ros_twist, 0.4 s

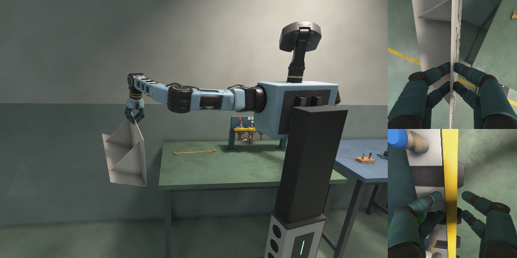R 583 -286 227, 12 -2 -99, -97 21 -12, 31, tips 19 -24 130, 19 23 131, -19 22 131, -19 -22 130. L 397 678 393, 30 10 -95, 18 -98 -5, 0, tips 19 7 129, 19 -5 130, -19 -6 130, -19 7 130. Base. Camera -700 704 697, 90 -29 -31, -30 -95 3

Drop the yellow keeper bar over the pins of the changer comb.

right_twist: {linear: {x: -0.048, y: 0.006, z: 0.076}, angular: {x: -0.01, y: -0.03, z: 0.02}}
right_gripper: {position: 0.030}
right_thumb: {thumb_x: 0.000, thumb_y: 0.008, thumb_z: 0.002}
right_index: {index_x: 0.000, index_y: 0.000, index_z: 0.000}
right_middle: {middle_x: 0.000, middle_y: 0.000, middle_z: 0.000}
right_ring: {ring_x: 0.000, ring_y: -0.005, ring_z: 0.002}
left_twist: {linear: {x: 0.048, y: -0.178, z: -0.031}, angular: {x: 0.15, y: 0.20, z: -0.66}}
left_gripper: {position: 0.000}
left_thumb: {thumb_x: -0.003, thumb_y: 0.000, thumb_z: -0.001}
left_index: {index_x: 0.000, index_y: 0.000, index_z: 0.000}
left_middle: {middle_x: 0.000, middle_y: 0.000, middle_z: -0.002}
left_ring: {ring_x: 0.000, ring_y: 0.000, ring_z: 0.000}
cmd_vel: {linear: {x: 0.000, y: 0.000}, angular: {z: 0.000}}
